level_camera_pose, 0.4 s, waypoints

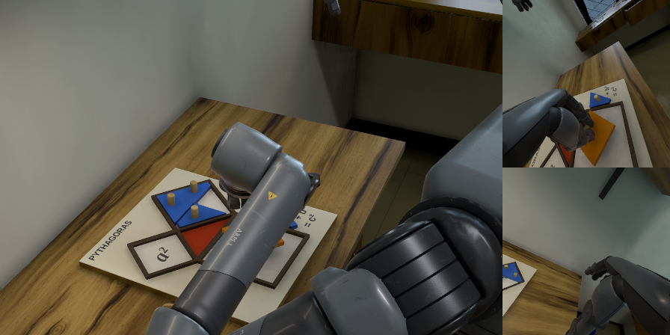R 86 460 1169, 0 100 0, -78 0 63, 96, tips 17 -13 122, 29 106 124, 6 107 125, -18 107 121. L 6 718 903, 0 100 0, 2 0 -100, 3, tips 17 -36 123, 24 -55 125, 6 -56 124, -14 -43 56. Camera 1582, 0 56 83, 100 0 0
R522615542500600500422500563096t500500500i500500500m500500500r500500500 L501679476500600500502500400003t500500500i500500500m500500500r500500500

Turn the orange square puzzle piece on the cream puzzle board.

L502681476500600500500500400000t501490497i499507497m500505498r500501500
